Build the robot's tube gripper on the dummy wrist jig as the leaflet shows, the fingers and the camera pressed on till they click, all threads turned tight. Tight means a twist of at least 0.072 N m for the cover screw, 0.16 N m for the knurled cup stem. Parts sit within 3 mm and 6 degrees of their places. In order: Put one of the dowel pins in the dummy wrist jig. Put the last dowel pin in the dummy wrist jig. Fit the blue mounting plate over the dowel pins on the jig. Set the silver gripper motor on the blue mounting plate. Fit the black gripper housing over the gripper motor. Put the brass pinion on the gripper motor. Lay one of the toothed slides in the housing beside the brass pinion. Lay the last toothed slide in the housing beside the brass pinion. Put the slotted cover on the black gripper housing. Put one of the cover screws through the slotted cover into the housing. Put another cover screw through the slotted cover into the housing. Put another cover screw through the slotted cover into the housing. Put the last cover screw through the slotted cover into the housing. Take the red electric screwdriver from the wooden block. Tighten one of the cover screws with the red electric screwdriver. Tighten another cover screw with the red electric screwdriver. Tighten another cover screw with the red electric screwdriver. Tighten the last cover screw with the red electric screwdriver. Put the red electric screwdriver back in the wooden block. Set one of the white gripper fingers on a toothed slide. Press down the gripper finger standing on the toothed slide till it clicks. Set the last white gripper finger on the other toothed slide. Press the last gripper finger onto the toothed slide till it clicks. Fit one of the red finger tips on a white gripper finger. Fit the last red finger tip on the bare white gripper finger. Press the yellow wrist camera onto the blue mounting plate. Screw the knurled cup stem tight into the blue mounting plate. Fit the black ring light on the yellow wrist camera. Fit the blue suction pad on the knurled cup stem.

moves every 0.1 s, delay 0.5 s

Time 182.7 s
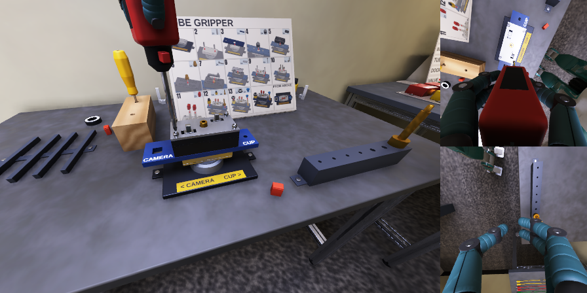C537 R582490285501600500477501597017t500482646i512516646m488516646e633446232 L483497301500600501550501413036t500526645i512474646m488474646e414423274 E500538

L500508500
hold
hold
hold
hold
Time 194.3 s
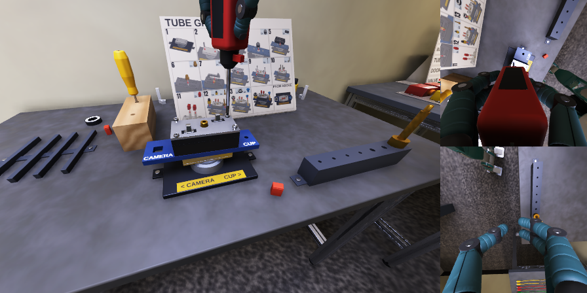C537 R582490285501600500477500597017t500482646i512516646m488516646e633446232 L503499318501600503551502414035t500526644i512473646m488474646e437429283 E500538

L501500499500492501500
L500499499500493500500
L500497500500496500500
L500493500
L501489498
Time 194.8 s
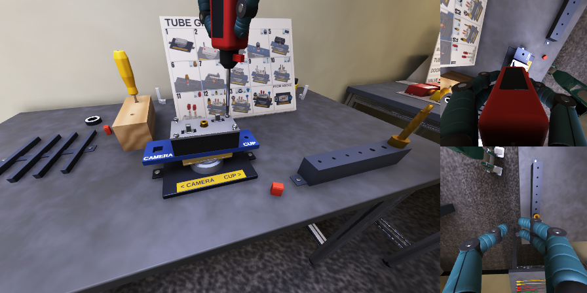C537 R582490285501600500477501597017t500482646i512516646m488516646e633446232 L503499318502600502555501417035t500526644i512474646m488474646e437429283 E500538

L502485493500503499500
L503486485500507499500
L504492478500510500500
L505499476500511500500e497493496
L504505482499508500500e499497498
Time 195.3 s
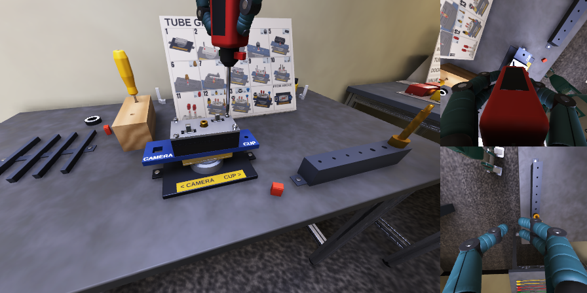C537 R582489285501600500477500597017t500482646i512516646m488516646e633445232 L504498317500600502564501423036t500526644i512474646m488474646e438427282 E500538

L502507490499505500500e499501501
Le499502501
hold
L500498500
hold
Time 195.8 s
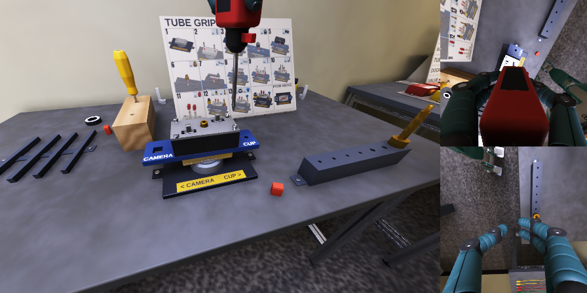C537 R582489285501600500477500597017t500482646i512516646m488516646e633446232 L505493309502600503552502415036t500526644i512474646m488474646e436423280 E500538

hold
L501502500499500501500
L502505500
L501505500
L500503501
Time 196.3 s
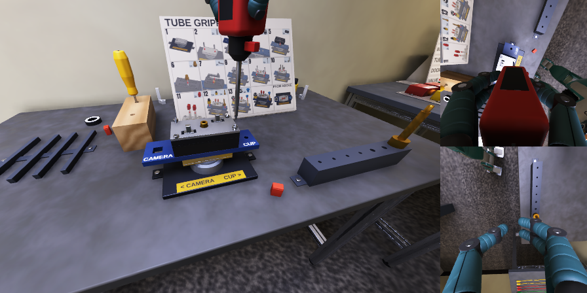C537 R582490285501600500477500597017t500482646i512516646m488516646e633446232 L506495306502600502549501413036t500526644i512474646m488474646e435424280 E500538

L500502500
L500503500
L500505500
L500506500
L500507500
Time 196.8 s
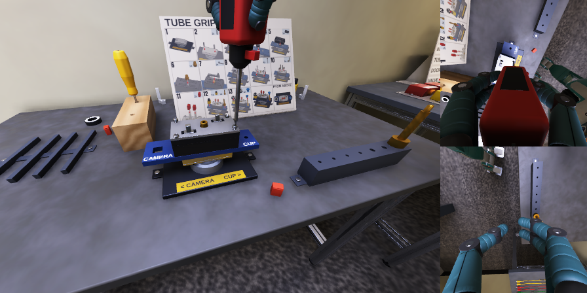C537 R582490285501600500477501597017t500482646i512516646m488516646e633446232 L506497306501600501549500413036t500526644i512474646m488474646e437425281 E500538

L499508500
L499508500
L499508500
hold
L499508500
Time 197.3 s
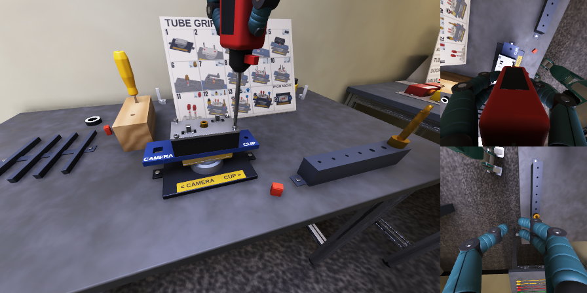C537 R582490285501600500477500597017t500482646i512516646m488516646e633446232 L507498306501600501549501413035t500526644i512474646m488474646e437426281 E500538

hold
hold
hold
hold
L499508500
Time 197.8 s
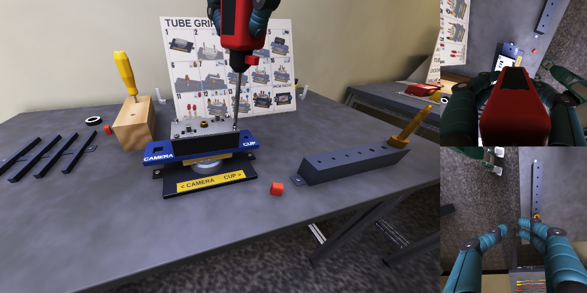C537 R582490285501600499477501597017t500482646i512516646m488516646e633446233 L507498306501600501549501413035t500526644i512474646m488474646e437426281 E500538

hold
hold
L499507500499500501500
hold
L499507500
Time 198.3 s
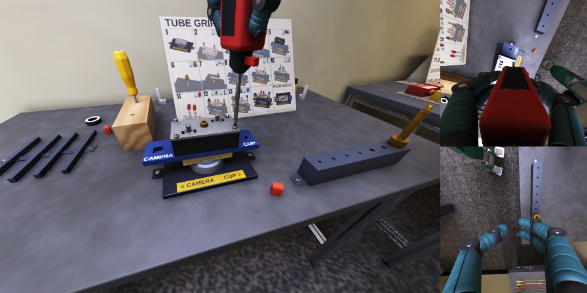C537 R582490285501600500477501597017t500482646i512516646m488516646e633446233 L507499306501600501549501413035t500526644i512474646m488474646e437426281 E500538

hold
hold
L499507500
hold
L499507500
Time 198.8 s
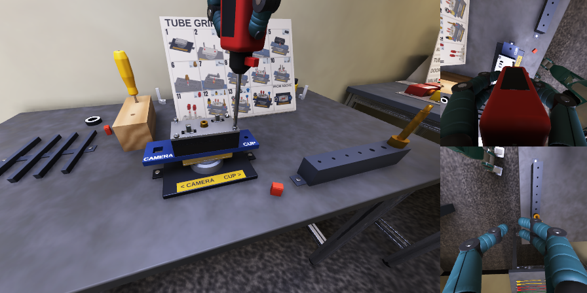C537 R582490285501600500477501597017t500482646i512516646m488516646e633446233 L507499306501600501549501413035t500526644i512474646m488474646e437426281 E500538

hold
hold
hold
L499507500
hold
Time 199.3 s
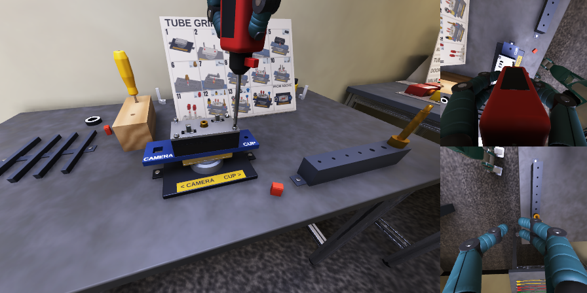C537 R582490285501600500477500597017t500482646i512516646m488516646e633446233 L507499306501600501549501413035t500526644i512474646m488474646e437426281 E500538

hold
hold
hold
hold
hold
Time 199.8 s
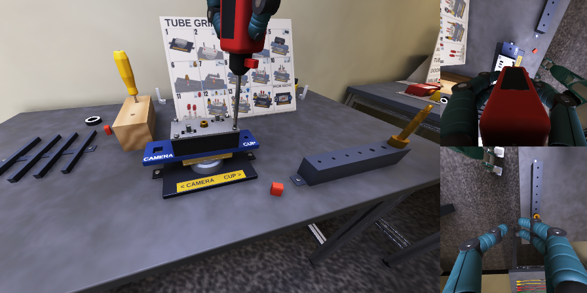C537 R582490285501600500477500597017t500482646i512516646m488516646e633446232 L507499306501600501549501413035t500526644i512474646m488474646e437426281 E500538

hold
L499507500
hold
hold
hold
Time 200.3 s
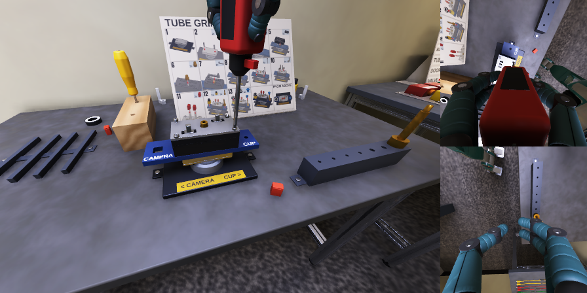C537 R582490285501600500477500597017t500482646i512516646m488516646e633446232 L507499306501600501549501413035t500526644i512474646m488474646e437426281 E500538

L500504500500499500500
L500502500500496500500
L500501500500494501500
L500501500500492501500
L500499500500493500500
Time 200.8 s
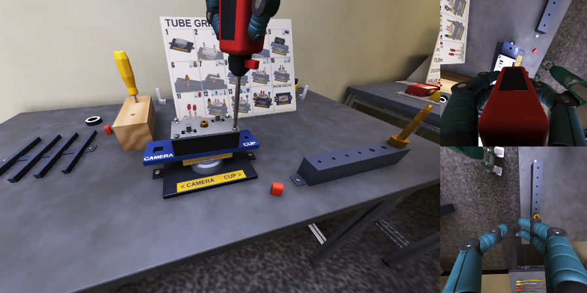C537 R582490285501600500477500597017t500482646i512516646m488516646e633446233 L506499306501600501551500414035t500526644i512473646m488474646e437426281 E500538

L500498500500495500500
L500495500500497500500
L499491501
L492484502500502500500i500525491
L483479504500504500500e485490493
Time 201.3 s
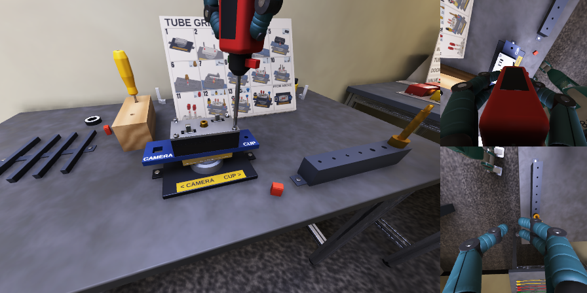C537 R582490285501600500477500597017t500482646i512516646m488516646e633446232 L506499306500600501559501420035t500526644i512474646m488474646e437425281 E500538

L467483507500506500500e472493492
L454491511500508499500e460500493
L452500511499509499500e460505494
L457508510499508500500e467508495
L473511506500505501500
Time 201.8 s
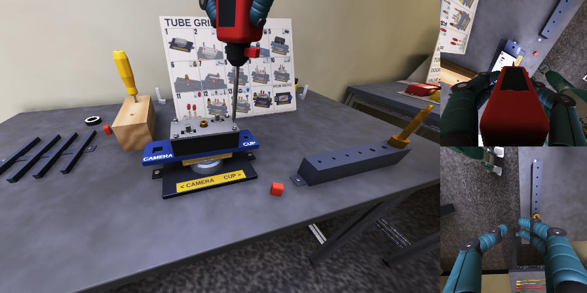C537 R582489285501600500477500597017t500482646i512516646m488516646e633446232 L505495306500600501563501422036t500526644i512474646m488474646e436423280 E500538

L487513503500503501500
L495510501
hold
hold
hold
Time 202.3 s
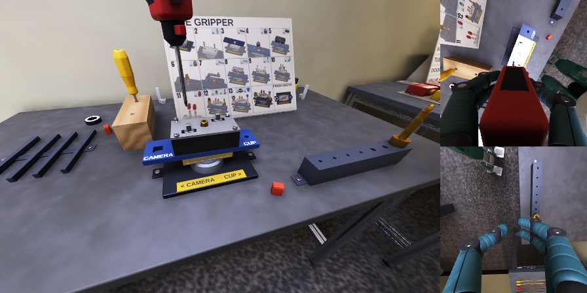C537 R582489285501600500477501597017t500482646i512516646m488516646e634445232 L483492312501600501551500414036t500526644i512474646m488474646e417423276 E500538

L501500500
L502502500
L501503500
L500503500
L500503499
L501503499
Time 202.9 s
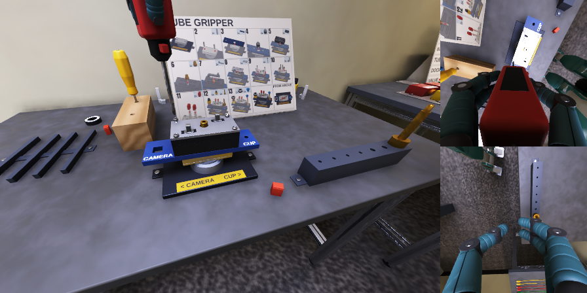C537 R582489285501600500477500597017t500482646i512516646m488516646e633445232 L479496313500600501549501413036t500526644i512474646m488474646e415425276 E500538

L500504500
L500506500
L500507500
L499508500
hold
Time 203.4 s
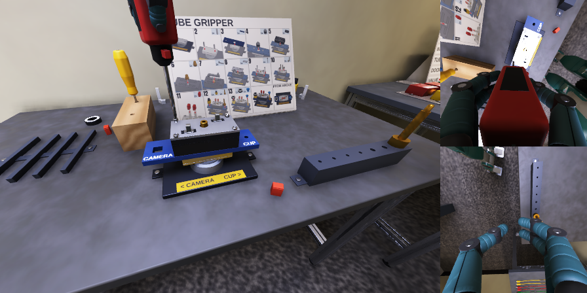C537 R582489285501600500477500597017t500482646i512516646m488516646e633445232 L480497312500600501549501413036t500526644i512474646m488474646e415426277 E500538

hold
hold
hold
hold
hold
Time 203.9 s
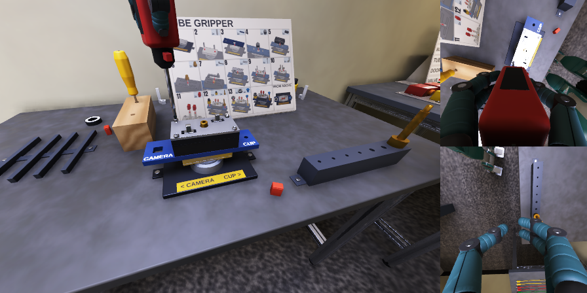C537 R582490285501600500477501597017t500482646i512516646m488516646e633446233 L480498313500600501549501413035t500526644i512474646m488474646e415427277 E500538

hold
L499507499
hold
L499507500
L499507500
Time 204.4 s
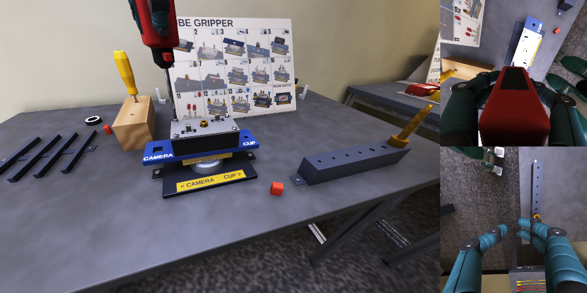C537 R582490285501600500477501597017t500482646i512516646m488516646e633446233 L480498313500600501549501413035t500526644i512474645m488474646e415427277 E500538

hold
hold
hold
hold
L499507500
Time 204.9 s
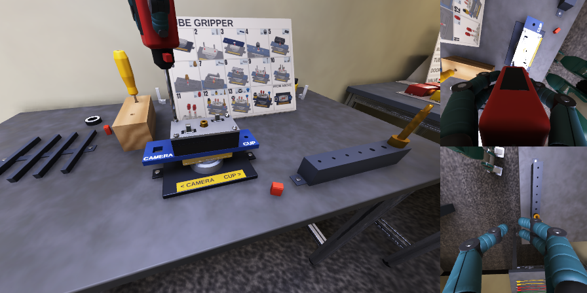C537 R582490285501600500477501597017t500482646i512516646m488516646e633446233 L480498313500600501549501413035t500526644i512474645m488474646e415427277 E500538

hold
hold
hold
hold
hold
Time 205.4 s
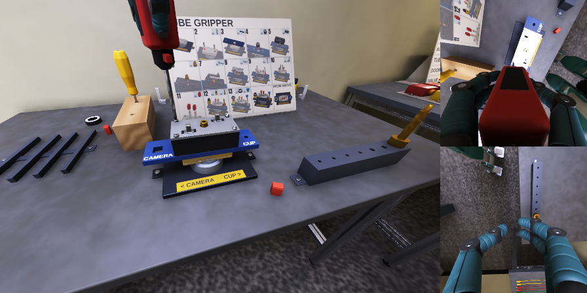C537 R582490285501600500477500597017t500482646i512516646m488516646e633446233 L480499313500600501549501413035t500526644i512474646m488474646e415427277 E500538

Li500525492m500525491
hold
L499507499
hold
hold
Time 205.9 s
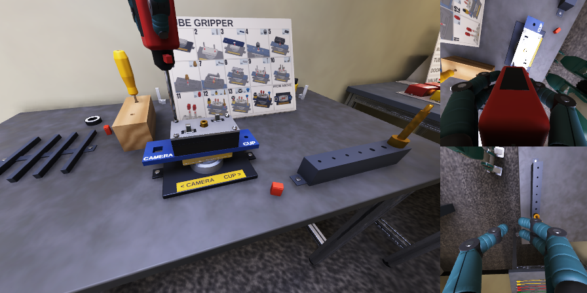C537 R582490285501600500477500597017t500482646i512516646m488516646e633446233 L480499313500600501549501413035t500526644i512474646m488474646e415427277 E500538

hold
hold
hold
hold
L500506500
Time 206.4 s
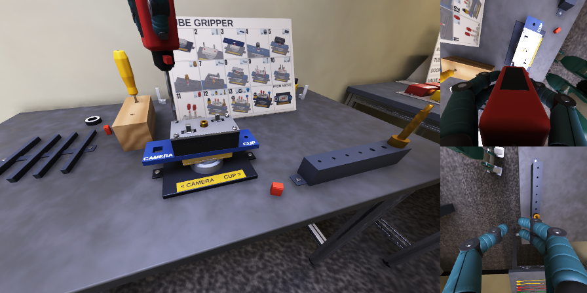C537 R582489285501600500477500597017t500482646i512516646m488516646e633446233 L480499313500600501549501413035t500526644i512474646m488474646e415427277 E500538

hold
hold
hold
L500504499499499500500
L500502499499496500500
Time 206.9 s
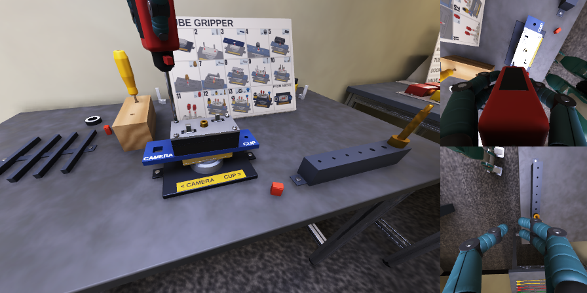C537 R582489285501600500477500597017t500482646i512516646m488516646e633446233 L480499313500600501550501413035t500526644i512473646m488474646e415427277 E500538

L500501499499494500500
L501500499500492501500
L501499500500493501500
L500497500500495500500
L500495500
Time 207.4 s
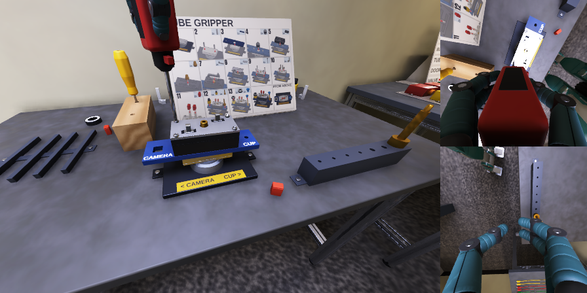C537 R582490285501600500477500597017t500482646i512516646m488516646e633446233 L480499313501600501552501415035t500526644i512473646m488474646e415427277 E500538

L499492501500498500500
L495487504499494500500
L490483507499488500500
L480487514500478500500e492493492
L470493521500469500500e489495492
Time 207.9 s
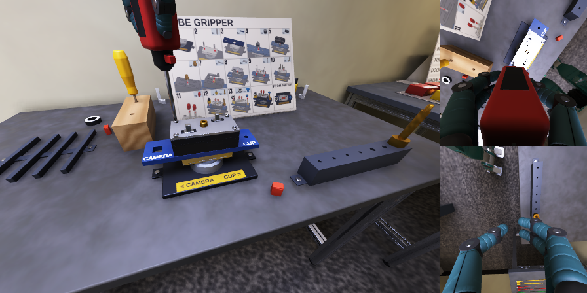C537 R582489285501600500477500597017t500482646i512516646m488516646e633445232 L480499312500600501563501422036t500526645i512474646m488474646e415426277 E500538

L464498525500464499500e487500494
L460504527500462500500e488504497
L460507528500462500500e490506498
L463512526500463500500e492508501
L469515521500467500500e495508502
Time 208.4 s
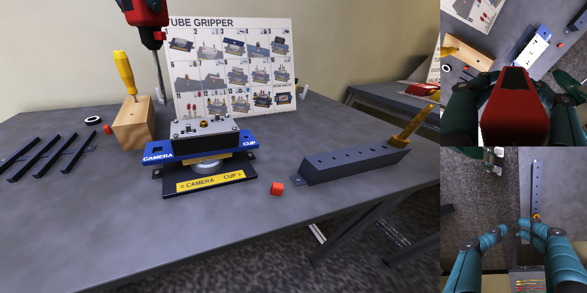C537 R582489285501600500477500597017t500482646i512516646m488516646e633446232 L475492316500600500577501437036t500526645i512474646m488474646e413423274 E500538

L477518515500474500500
L488515509501485500500
L495517503500495501500
L499511501500499501500
hold
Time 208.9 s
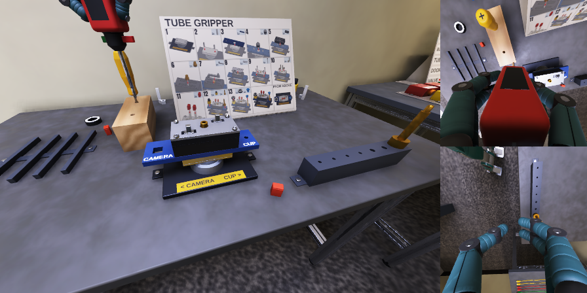C537 R582489285501600500477500597017t500482646i512516646m488516646e633446232 L454495331500600500600500503035t500526645i512474646m488474646e407425273 E500538

hold
hold
L500501500
L499503501501501500500
L499504501
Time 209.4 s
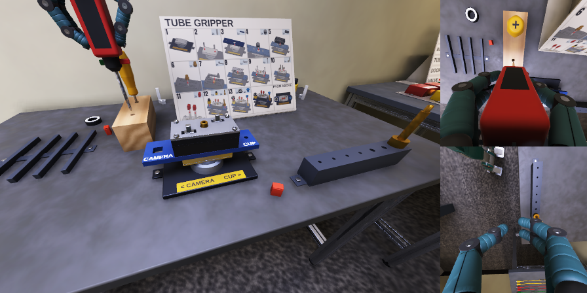C537 R582490285501600500477501597017t500482646i512516646m488516646e633446232 L447504335500600500596500529035t500526645i512474646m488474646e406430274 E500538

L499503500
L500503500
L500504500
L500506500
L500508499
L500511499
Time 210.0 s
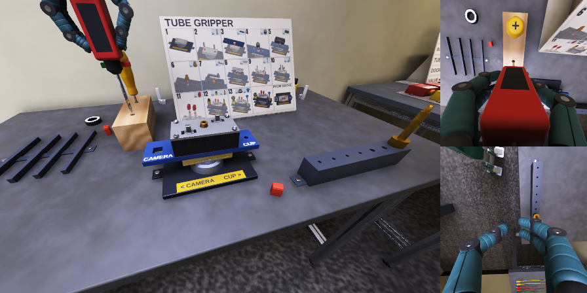C537 R582490285501600500477500597017t500482646i512516646m488516646e633446232 L447505336500600501596500528035t500526645i512474646m488474646e406430274 E500538

L500515500
L500519500
L500520500
L501519500
L501517500
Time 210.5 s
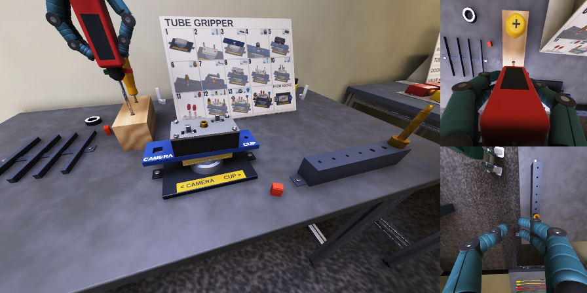C537 R582490285501600500477501597017t500482646i512516646m488516646e633446232 L447509335500600501596500528035t500526645i512474646m488474646e406432275 E500538

L500512500
L500508500e503501502
hold
hold
hold
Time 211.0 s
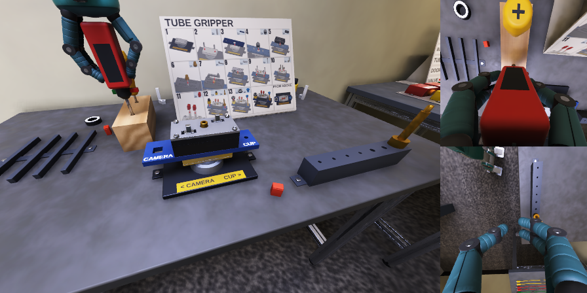C537 R582490285501600500477501597017t500482646i512516646m488516646e633446232 L447519335500600501596500528035t500526645i512474646m488474646e406436277 E500538

hold
Lt500484495i500513497m500513497
Lt500501500i500501500m500501500
Lt500501500i500499500m500499500
R500500500 Lt500502500i500497500m500497500
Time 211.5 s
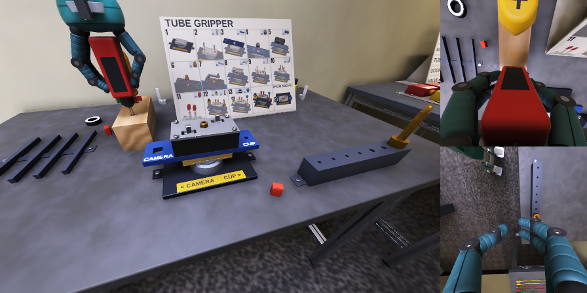C537 R582490285501600500477501597017t500482646i512516646m488516646e633446232 L447523336500600501596500528035t500526645i512474646m488474646e407438278 E500538

Lt500503500i500496500m500496500
Lt500508500i500492500m500492500
Lt500510500i500490500m500490500
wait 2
L500498500
L500489500t500501501
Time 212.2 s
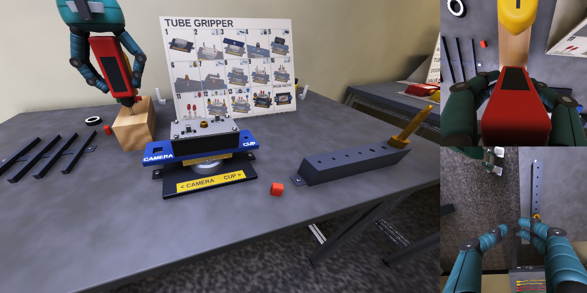C537 R582490285501600500477501597017t500482646i512516646m488516646e633446232 L447523336500600501596500528043t500531645i512470646m488470646e406438278 E500538

L500479500
L500466500
L499455499
L497447494m500500501
L493446487
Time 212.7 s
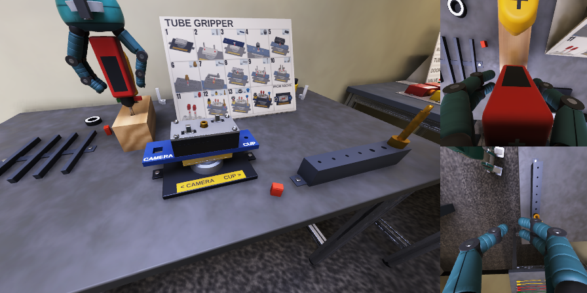C537 R582490285501600500477501597017t500482646i512516646m488516646e633446232 L447522335500600501596500528061t500540645i512461646m488461646e406437278 E500538

L483458471499500500500e479477473
L473473454e465482462
L469484446e458490455
L468489444e458497452
L468496444e460505452
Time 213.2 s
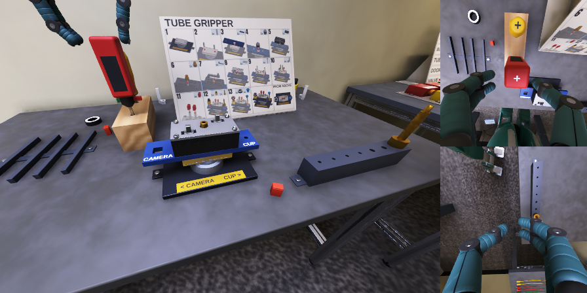C537 R582490285501600500477501597017t500482646i512516646m488516646e633446232 L446499334500600501596500528062t500540646i512461646m488461646e405429273 E500538

L469498447e463511453
L473501453
L478505461
L485509473498500500500
L491510484
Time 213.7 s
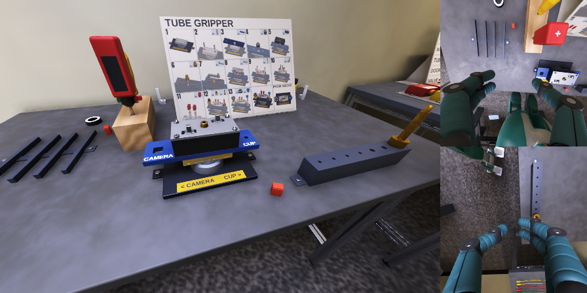C537 R582490285501600500477501597017t500482646i512516646m488516646e633446232 L430487308500600501596500528062t500540646i512461646m488461647e386421252 E500538

L496507493
hold
hold
B500499501
B501497506
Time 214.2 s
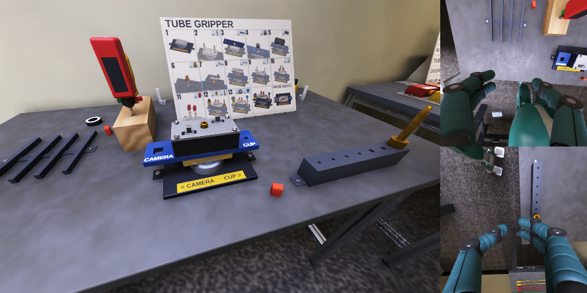C537 R582490285501600500477501597017t500482646i512516646m488516646e633446232 L418489287500600500596500528062t500540646i512461646m488461647e370429231 E500538

L500500500 B503491516
B505485528
B507479539
B510474547
B511471554
B512469560
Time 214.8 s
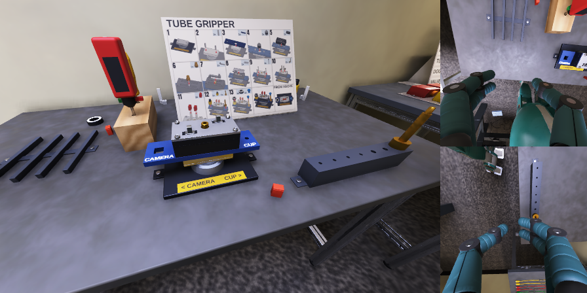C537 R582490285501600500477500597017t500482646i512516646m488516646e633446231 L418490286500600500596500528062t500540646i512461646m488461647e369430230 E500538

B513467563
B513466563
B512467562
B512469558
B511473552
